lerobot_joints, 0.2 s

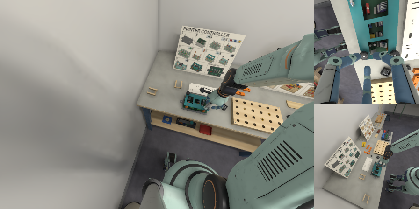R joints 0 18 121 1 33 39, 395 -1 89, 0 1 -100, 76 -64 0, 35, tips 0 -25 147, 24 12 147, -20 14 146. Torso joints 288. Base. Camera 32 228 669, 44 13 -89, 28 -96 0
{"j1.pos": 0.4, "j2.pos": 18.0, "j3.pos": 121.5, "j4.pos": 0.7, "j5.pos": 33.3, "j6.pos": 39.1, "grip.pos": 25, "thumb_x.pos": 0.0, "thumb_y.pos": -25.3, "thumb_z.pos": 146.5, "index_x.pos": 23.9, "index_y.pos": 11.8, "index_z.pos": 146.9, "middle_x.pos": -20.5, "middle_y.pos": 14.2, "middle_z.pos": 146.4, "t1.pos": 288.3, "forward.pos": 0.0, "left.pos": 0.0, "turn_left.pos": 0.0}

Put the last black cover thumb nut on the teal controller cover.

{"j1.pos": 3.1, "j2.pos": 20.5, "j3.pos": 115.3, "j4.pos": 1.2, "j5.pos": 37.2, "j6.pos": 17.0, "grip.pos": 27, "thumb_x.pos": 0.0, "thumb_y.pos": -27.3, "thumb_z.pos": 146.5, "index_x.pos": 24.3, "index_y.pos": 12.4, "index_z.pos": 146.9, "middle_x.pos": -22.6, "middle_y.pos": 14.4, "middle_z.pos": 146.8, "t1.pos": 288.3, "forward.pos": 0.0, "left.pos": 0.0, "turn_left.pos": 0.0}
